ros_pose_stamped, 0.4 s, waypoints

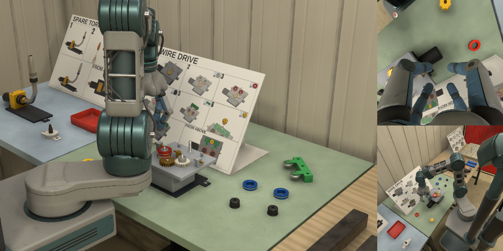R 431 117 973, 0 0 -100, 95 30 0, 53, tips 0 -36 157, 35 0 157, 0 36 158, -36 0 158. Base. Camera -474 -1022 1631, 62 66 -42, 73 -68 -1
pose: {position: {x: 0.4313, y: 0.1166, z: 0.9731}, orientation: {x: -0.591, y: -0.807, z: 0.000, w: 0.001}}
gripper: {position: 0.0527}
thumb: {thumb_x: 0.0000, thumb_y: -0.0360, thumb_z: 0.1575}
index: {index_x: 0.0354, index_y: 0.0000, index_z: 0.1571}
middle: {middle_x: 0.0000, middle_y: 0.0357, middle_z: 0.1576}
ring: {ring_x: -0.0364, ring_y: 0.0000, ring_z: 0.1577}
base: {forward: 0.0000, left: 0.0000, turn_left: 0.000}

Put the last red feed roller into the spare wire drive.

pose: {position: {x: 0.4354, y: 0.2548, z: 0.8991}, orientation: {x: -0.678, y: -0.735, z: -0.001, w: 0.001}}
thumb: {thumb_x: 0.0000, thumb_y: -0.0364, thumb_z: 0.1575}
index: {index_x: 0.0355, index_y: 0.0000, index_z: 0.1571}
middle: {middle_x: 0.0000, middle_y: 0.0358, middle_z: 0.1575}
ring: {ring_x: -0.0364, ring_y: 0.0000, ring_z: 0.1576}
base: {forward: 0.0001, left: 0.0000, turn_left: 0.000}
